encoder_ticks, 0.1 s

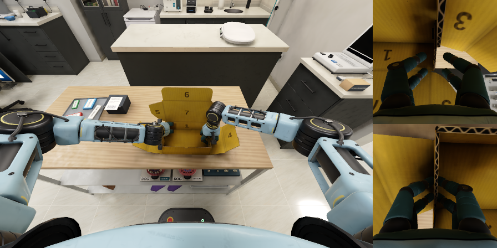R joints 70 31 -94 86 74 -74 -33, 483 -119 22, 1 1 -100, -1 100 1, 0, tips 18 -6 130, 19 7 130, -19 6 129, -19 -8 129. L joints 80 38 -113 110 23 -65 9, 532 119 75, 69 0 -72, 0 100 0, 30, tips 19 23 131, 19 -23 131, -19 -23 131, -19 23 131. Torso joints 748. Base. Head 0 52. Camera 126 1 621, 61 0 -79, 0 -100 0
2846,2404,977,3030,2884,1204,1673,0,18,-6,130,19,7,130,-19,6,129,-19,-8,129,2959,2477,763,3305,2305,1308,2153,30,19,23,131,19,-23,131,-19,-23,131,-19,23,131,748,0,0,2048,2047,2641

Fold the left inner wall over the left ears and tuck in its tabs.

2836,2400,971,3019,2880,1214,1670,0,18,2,126,19,-6,124,-19,-3,125,-19,2,125,2984,2496,774,3330,2343,1301,2129,30,19,23,131,19,-23,131,-19,-23,131,-19,23,131,747,0,0,2048,2047,2641
